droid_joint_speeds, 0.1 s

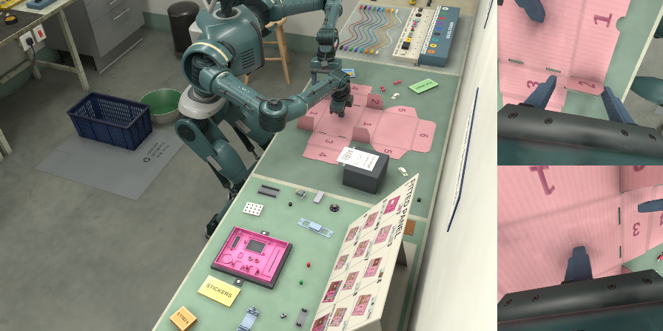R joints 81 24 -88 93 89 -69 67, 466 8 15, 1 36 -93, 0 93 36, 0. L joints 90 43 -93 123 86 -79 170, 373 104 46, 7 -14 -99, -100 0 -7, 78. Torso joints 287. Base. Camera 791 -1419 1082, -34 66 -67, 91 40 -6

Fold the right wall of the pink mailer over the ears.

[0.00, 0.00, 0.00, -0.01, 0.00, 0.00, -0.01, 1.00, 0.11, 0.00, 0.04, 0.08, -0.14, -0.05, 0.12, 0.29, 0.000, 0.000, 0.000, 0.00]
